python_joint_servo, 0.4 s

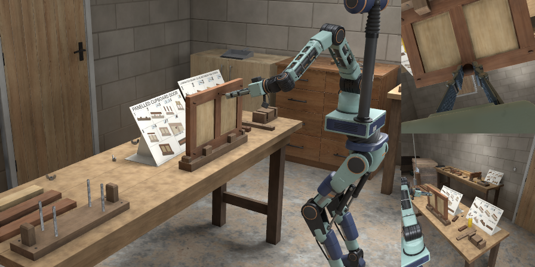R joints -82 38 -6 88 -78 66 -59, 408 542 314, 94 1 -34, -1 100 0, 28. Torso joints 347. Base. Camera -825 2538 905, 55 -77 -32, -82 -58 0
arm.servo_j([-1.434, 0.659, -0.105, 1.540, -1.356, 1.149, -1.023])
arm.gripper.move(0.028)
torso.move(0.347)
base.move(0.000, 0.000, 0.000)

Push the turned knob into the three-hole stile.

arm.servo_j([-1.412, 0.658, -0.105, 1.532, -1.355, 1.119, -1.042])
arm.gripper.move(0.000)
